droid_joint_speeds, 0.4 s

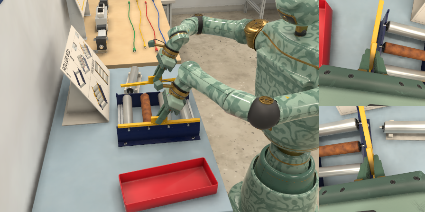R joints 81 67 -62 123 -151 107 26, 517 -326 120, 47 -8 -88, -16 -99 0, 12. L joints 103 6 -90 82 -142 90 38, 604 -52 121, 50 -13 -86, -25 -97 0, 12. Torso joints 266. Camera 936 873 879, -28 -77 -58, -94 35 -2

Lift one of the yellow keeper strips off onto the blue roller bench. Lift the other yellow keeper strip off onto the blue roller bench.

[-0.55, 0.43, 0.03, 0.12, 0.24, -0.88, 0.06, 1.00, -0.27, 0.23, -0.09, 0.11, -0.15, -0.26, 0.07, 1.00, 0.000]
